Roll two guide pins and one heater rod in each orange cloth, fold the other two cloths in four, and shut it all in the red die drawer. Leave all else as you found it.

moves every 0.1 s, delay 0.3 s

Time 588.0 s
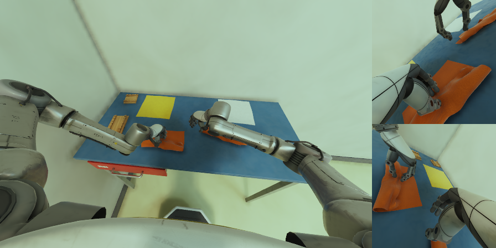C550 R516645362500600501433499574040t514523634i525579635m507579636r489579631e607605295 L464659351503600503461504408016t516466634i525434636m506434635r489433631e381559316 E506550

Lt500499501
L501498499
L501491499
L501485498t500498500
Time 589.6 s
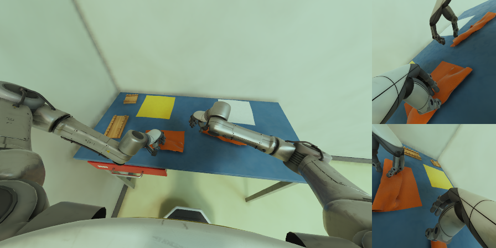C550 R516645362500600501433499574040t514523634i525579635m507579636r489579631e607605295 L464655338503600503461504408015t516465635i525434636m506434635r489433631e378558314 E506550

L500505498
L500503498
L501501500
L501500501
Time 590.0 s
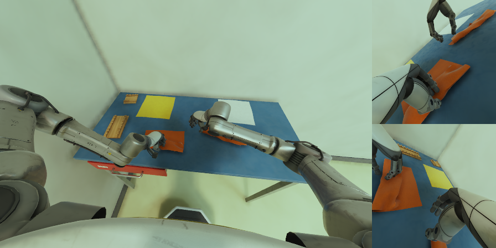C550 R516645362500600501433499574040t514523634i525579635m507579636r489579631e607605295 L464658337503600503461504408015t516465635i525434636m506434635r489433631e379561313 E506550

L501499502
L501499503
L501500505
L501499506
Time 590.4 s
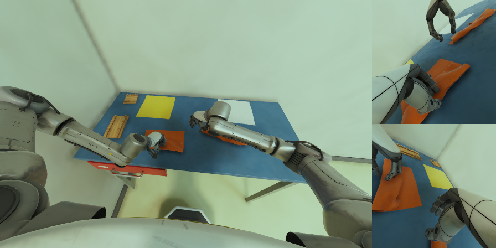C550 R516645362500600501433499574040t514523634i525579635m507579636r489579631e607605295 L464659337503600503461504408015t516465635i525434636m506434635r489433631e379562313 E506550

L501499507m500499500
L502500507i500499500e506496506
L502499508e506495506
L502499509
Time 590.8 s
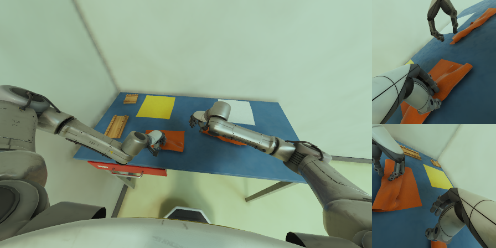C550 R516645362500600501433499574040t514523634i525579635m507579636r489579631e607605295 L465659340503600503461504408015t516465635i525434636m506434635r489433631e379562314 E506550

L501499509
L501500509
L501500509
L501500508
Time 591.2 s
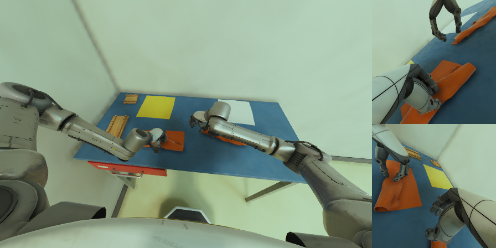C550 R516645362500600501433499574040t514523634i525579635m507579636r489579631e607605295 L465659344503600503461504408015t516465635i525434636m506434635r489433631e381560316 E506550

L501500508t500499499
L501500508
L501500507
L501500507
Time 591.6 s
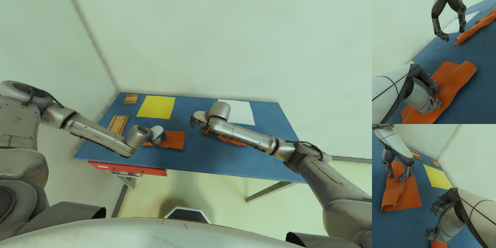C550 R516645362500600501433499574040t514523634i525579635m507579636r489579631e607605295 L466659349503600503461504408016t516466635i525434636m506434635r489433631e382559317 E506550

L501500507
L502500507
L502500506t500500501
L501499506
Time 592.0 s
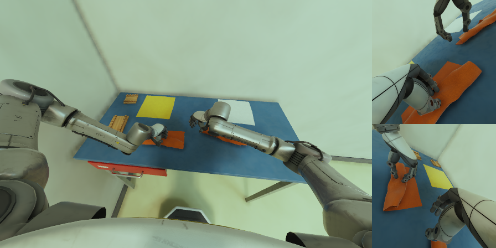C550 R516645362500600501433499574040t514523634i525579635m507579636r489579631e607605295 L466659352503600503461504408015t516465634i525434636m506434635r489433631e382559317 E506550

L501499507
L502499507e506498505
L502499506e507496506
L501500506t500499500e505499504
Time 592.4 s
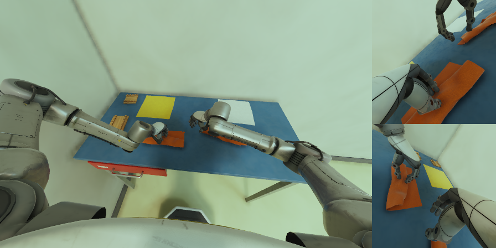C550 R516645362500600501433499574040t514523634i525579635m507579636r489579631e607605295 L466659355503600503461504408016t516466635i525434636m506434635r489433631e383559318 E506550

L501499507
L501499507t500499499
L501499507
L501500506
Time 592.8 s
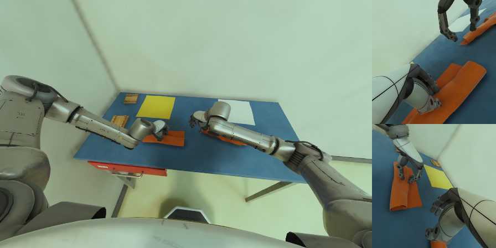C550 R516645362500600501433499574040t514523634i525579635m507579636r489579631e607605295 L466659358503600503461504408015t516465635i525434636m506434635r489433631e385557319 E506550

L501500507t500499500
L501500506
hold
hold
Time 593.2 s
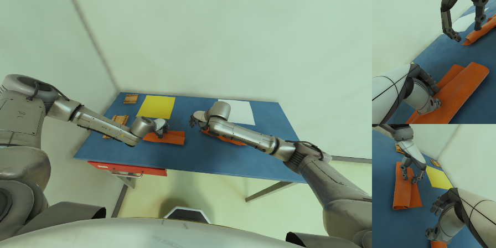C550 R516645362500600501433499574040t514523634i525579635m507579636r489579631e607605295 L467658361503600503461504408015t516465634i525434636m506434635r489433631e386557320 E506550

L500500499
Lt500501500
hold
Lt500502501
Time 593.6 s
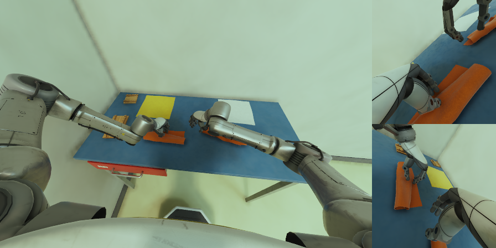C550 R516645362500600501433499574040t514523634i525579635m507579636r489579631e607605295 L467658363503600503461504408014t516464634i525434636m506434635r489433631e386557321 E506550

L501498499
L501492498t500502501
L501485498t500502500
L501484497t500500499
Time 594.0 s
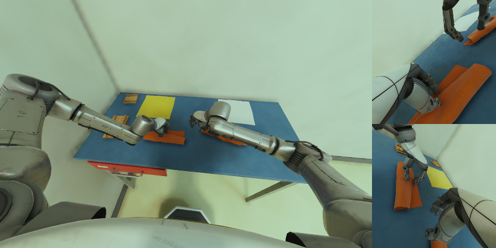C550 R516645362500600501433499574040t514523634i525579635m507579636r489579631e607605295 L467658363503600503461504408014t516464634i525434636m506434635r489433631e386557320 E506550

L501487494
L502491485e501493501
L503493478
L503497477
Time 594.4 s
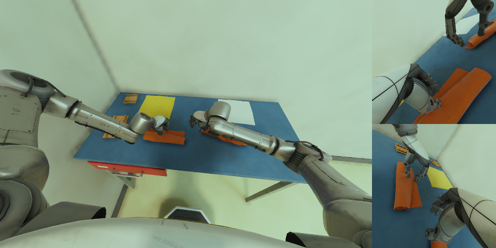C550 R516645362500600501433499574040t514523634i525579635m507579636r489579631e607605295 L467653362503600503461504408016t516465634i525434636m506434635r489433631e385553320 E506550

L503501478
L503504482
L502508485
L502508491
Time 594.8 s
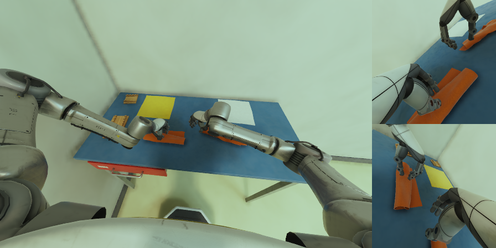C550 R516645362500600501433499574040t514523634i525579635m507579636r489579631e607605295 L468652354503600504461504408015t516465634i525434636m506434635r489433631e384553319 E506550

L502508495
L501507497
L501507497
L501506497
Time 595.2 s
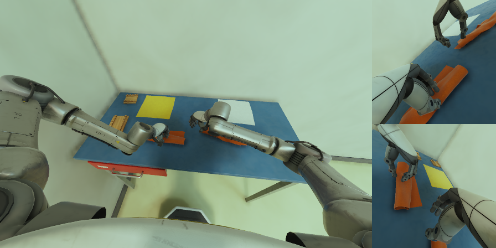C550 R516645362500600501433499574040t514523634i525579635m507579636r489579631e607605295 L469655349503600503461504408015t516465634i525434636m506434635r489433631e384557318 E506550

L501505498e504502503
hold
L501500500
L501500501
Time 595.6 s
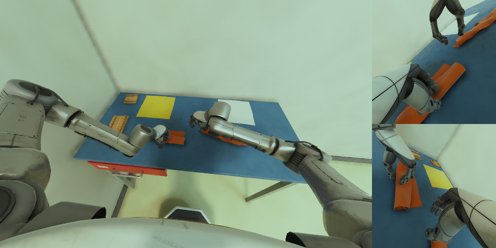C550 R516645362500600501433499574040t514523634i525579635m507579636r489579631e607605295 L469658348503600503461504408015t516465634i525434636m506434635r489433631e384560318 E506550

L501500502
L501499503
L501499504
L501499506
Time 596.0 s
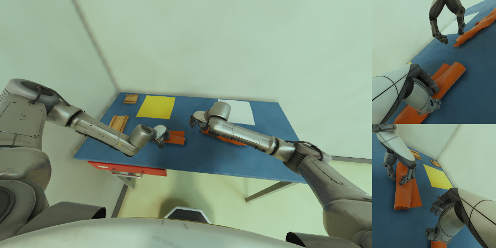C550 R516645362500600501433499574040t514523634i525579635m507579636r489579631e607605295 L469659349503600503461504408015t516465634i525434636m506434635r489433631e385560319 E506550

L501499506
L501499504
hold
hold
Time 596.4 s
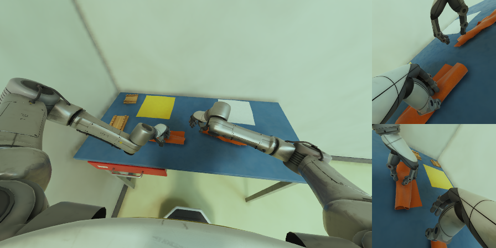C550 R516645362500600501433499574040t514523634i525579635m507579636r489579631e607605295 L469659351503600503461504408015t516465634i525434636m506434635r489433631e385559319 E506550

hold
L501499502
L501499506
L501499509
L501499510
